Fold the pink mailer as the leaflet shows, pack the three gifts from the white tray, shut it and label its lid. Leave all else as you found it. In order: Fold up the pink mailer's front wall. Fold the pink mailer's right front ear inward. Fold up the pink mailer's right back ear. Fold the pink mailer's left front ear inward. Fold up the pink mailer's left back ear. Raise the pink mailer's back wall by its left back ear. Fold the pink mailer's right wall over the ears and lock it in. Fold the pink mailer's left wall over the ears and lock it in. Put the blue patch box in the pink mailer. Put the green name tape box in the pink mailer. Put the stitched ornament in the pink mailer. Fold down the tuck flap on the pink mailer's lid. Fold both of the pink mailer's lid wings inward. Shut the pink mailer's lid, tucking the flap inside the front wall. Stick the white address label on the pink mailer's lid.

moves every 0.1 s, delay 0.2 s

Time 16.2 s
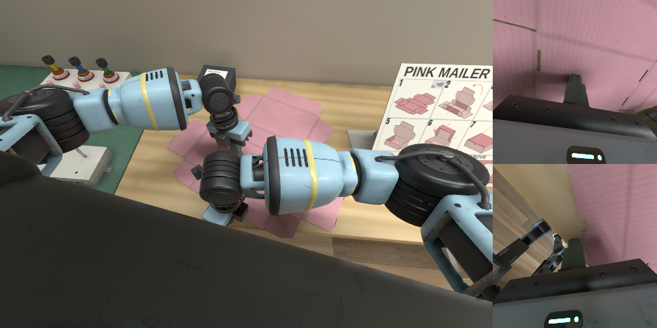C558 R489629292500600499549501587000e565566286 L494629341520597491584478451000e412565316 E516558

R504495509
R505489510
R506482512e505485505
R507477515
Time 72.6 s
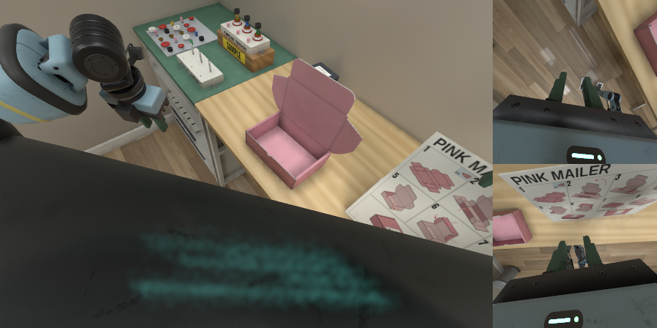C558 R597572285500600500570500429032e640548229 L444596340500598517596505474032e375558299 E516558

B496471535
B496474532
B496476530
B497478528
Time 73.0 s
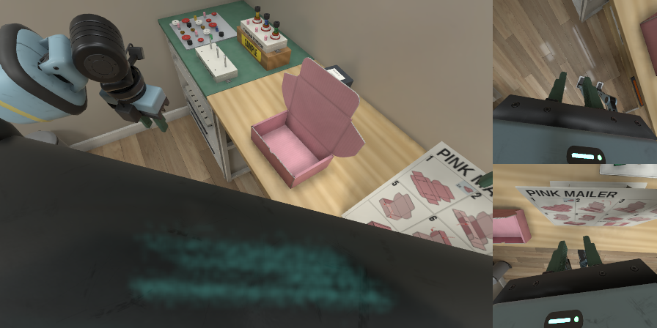C558 R597572285500600500570500429032e640548229 L444596340500598517596505474032e374558299 E516558

B497480525
B497482521
B498485518
B498488515
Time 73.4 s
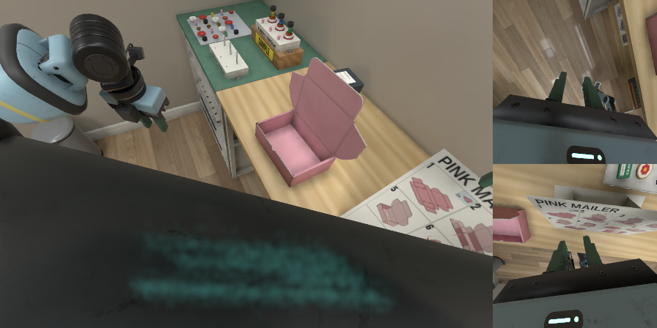C558 R597572285500600500570500429032e640548229 L444596340500598517596505474032e375558299 E516558

B498490513
B499493509
B500496506
B500498502
